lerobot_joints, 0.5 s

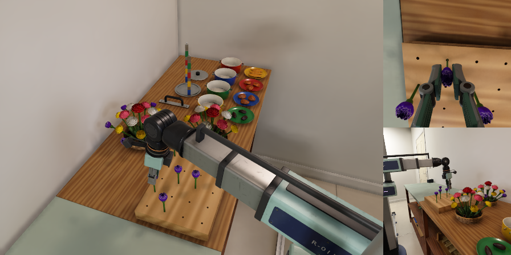R joints -70 93 91 91 4 -84 154, 264 643 75, -2 17 -98, 99 10 0, 15. Torso joints 653. Camera -258 335 773, 73 25 -64, 33 -94 1
{"j1.pos": -70.2, "j2.pos": 93.3, "j3.pos": 91.3, "j4.pos": 91.3, "j5.pos": 4.3, "j6.pos": -84.4, "j7.pos": 154.2, "grip.pos": 15, "t1.pos": 653.3}

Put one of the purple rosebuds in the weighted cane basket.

{"j1.pos": -70.2, "j2.pos": 93.3, "j3.pos": 91.3, "j4.pos": 91.3, "j5.pos": 4.3, "j6.pos": -84.4, "j7.pos": 154.2, "grip.pos": 17, "t1.pos": 653.4}
